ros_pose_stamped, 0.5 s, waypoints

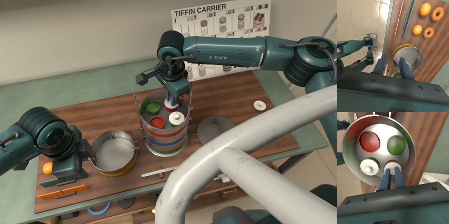R 519 -48 192, 1 -1 -100, 97 23 1, 12. L 396 247 196, 0 -1 -100, 99 -12 1, 36. Base. Camera 129 99 748, 52 -18 -83, -35 -94 -2
right_pose: {position: {x: 0.5192, y: -0.0479, z: 0.1923}, orientation: {x: 0.619, y: 0.785, z: 0.001, w: 0.008}}
right_gripper: {position: 0.0124}
left_pose: {position: {x: 0.3962, y: 0.2467, z: 0.1958}, orientation: {x: 0.749, y: 0.663, z: -0.001, w: 0.005}}
left_gripper: {position: 0.0363}
base: {forward: 0.0000, left: 0.0000, turn_left: 0.000}

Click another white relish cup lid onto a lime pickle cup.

right_pose: {position: {x: 0.5194, y: -0.0478, z: 0.1905}, orientation: {x: 0.619, y: 0.785, z: -0.003, w: 0.005}}
right_gripper: {position: 0.0000}
left_pose: {position: {x: 0.3971, y: 0.2468, z: 0.1951}, orientation: {x: 0.749, y: 0.663, z: -0.002, w: 0.005}}
base: {forward: -0.0002, left: -0.0002, turn_left: 0.000}
